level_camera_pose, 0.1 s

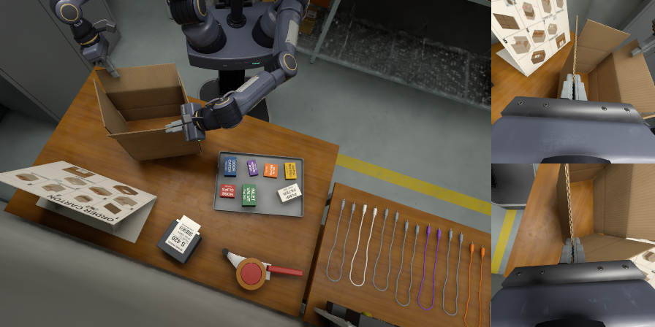R -396 838 608, 30 92 -25, 16 -31 -94, 3. L -192 833 401, -83 55 3, -16 -29 94, 3. Base. Camera 1937, 6 94 33, 100 -6 0
R401710402530592475516469406003 L452708350417555503484471594003 B500500500

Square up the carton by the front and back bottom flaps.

R405709402530593478517472406000 L448708350417555500483474595000
